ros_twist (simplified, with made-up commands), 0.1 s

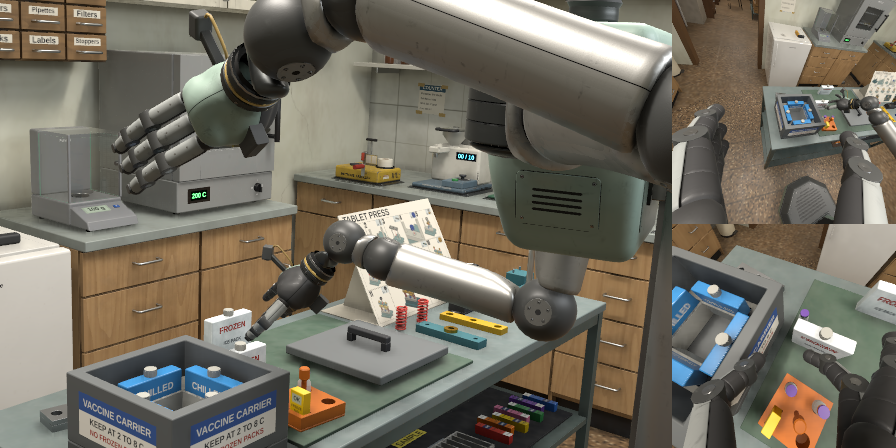R 616 -140 176, 64 16 -75, 29 -96 3, 43, tips 0 -31 145, 23 102 129, 0 30 147, -23 102 129. L 381 381 567, 73 -45 -52, -44 -89 14, 126, tips 0 76 145, 23 -74 147, 0 -74 147, -23 -74 147. Base. Camera -145 1106 678, 43 -88 -20, -89 -45 5

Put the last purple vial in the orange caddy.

right_twist: {linear: {x: 0.200, y: -0.034, z: -0.094}, angular: {x: -0.06, y: 0.15, z: 0.22}}
right_gripper: {position: 0.043}
right_thumb: {thumb_x: 0.000, thumb_y: 0.000, thumb_z: 0.000}
right_index: {index_x: 0.000, index_y: 0.000, index_z: 0.000}
right_middle: {middle_x: 0.000, middle_y: 0.000, middle_z: 0.000}
right_ring: {ring_x: 0.000, ring_y: 0.000, ring_z: 0.000}
left_twist: {linear: {x: 0.000, y: 0.000, z: 0.000}, angular: {x: 0.00, y: 0.00, z: 0.00}}
left_gripper: {position: 0.126}
left_thumb: {thumb_x: 0.000, thumb_y: 0.000, thumb_z: 0.000}
left_index: {index_x: 0.000, index_y: 0.000, index_z: 0.000}
left_middle: {middle_x: 0.000, middle_y: 0.000, middle_z: 0.000}
left_ring: {ring_x: 0.000, ring_y: 0.000, ring_z: 0.000}
cmd_vel: {linear: {x: 0.000, y: 0.000}, angular: {z: 0.00}}
